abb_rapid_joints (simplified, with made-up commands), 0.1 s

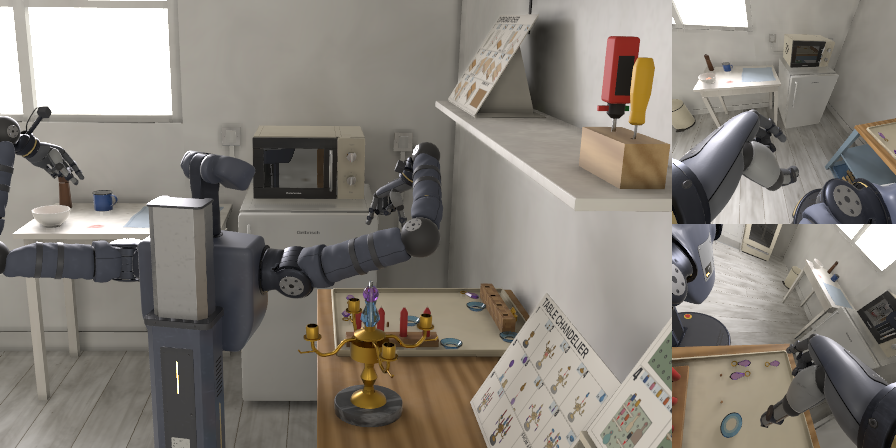R joints 22 111 7 93 146 -99 -46, 328 -418 285, -10 1 -99, 42 91 -3, 71, tips 15 -12 123, 15 105 124, 6 44 75, -10 40 66, -21 39 60. L joints 82 126 -8 101 148 -106 49, 120 381 416, 17 -62 -77, -97 -26 -1, 27, tips 15 -18 124, 15 -76 125, 6 -44 74, -10 -40 66, -21 -39 59. Torso joints 474. Base. Camera -1679 -651 829, 95 18 -26, 19 -98 1
T_ROB_R: MoveAbsJ [21.8,110.8,7.0,93.3,146.2,-99.4,-46.3], v10, fine, tool0;
T_ROB_R: g_MoveTo 71.2;
T_ROB_R: Set_thumb [15.0,-12.0,123.0];
T_ROB_R: Set_index [15.5,104.7,124.1];
T_ROB_R: Set_middle [6.3,43.7,74.8];
T_ROB_R: Set_ring [-9.9,39.8,65.8];
T_ROB_R: Set_little [-21.5,38.9,59.7];
T_ROB_L: MoveAbsJ [81.9,126.4,-7.9,101.1,148.0,-106.4,48.8], v10, fine, tool0;
T_ROB_L: g_MoveTo 26.9;
T_ROB_L: Set_thumb [14.7,-17.9,124.0];
T_ROB_L: Set_index [15.4,-75.7,125.2];
T_ROB_L: Set_middle [6.4,-43.9,74.3];
T_ROB_L: Set_ring [-10.0,-40.2,66.0];
T_ROB_L: Set_little [-21.4,-39.4,59.2];
Set_torso [474.1];
Set_base [0.0,0.0,0.0];

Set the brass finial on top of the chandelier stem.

T_ROB_R: MoveAbsJ [17.5,109.5,7.4,93.2,144.6,-96.9,-48.5], v300, fine, tool0;
T_ROB_R: Set_thumb [15.0,-12.0,122.9];
T_ROB_R: Set_index [15.3,105.2,124.0];
T_ROB_R: Set_middle [6.6,43.1,75.0];
T_ROB_R: Set_ring [-10.0,39.8,65.3];
T_ROB_R: Set_little [-20.9,38.9,59.3];
T_ROB_L: MoveAbsJ [82.0,126.4,-7.9,101.0,148.1,-106.4,48.8], v10, fine, tool0;
T_ROB_L: g_MoveTo 27.0;
T_ROB_L: Set_thumb [14.6,-18.0,124.0];
T_ROB_L: Set_index [15.5,-75.0,125.2];
T_ROB_L: Set_middle [6.4,-43.9,74.4];
T_ROB_L: Set_ring [-10.0,-40.2,65.4];
T_ROB_L: Set_little [-20.7,-39.6,59.3];
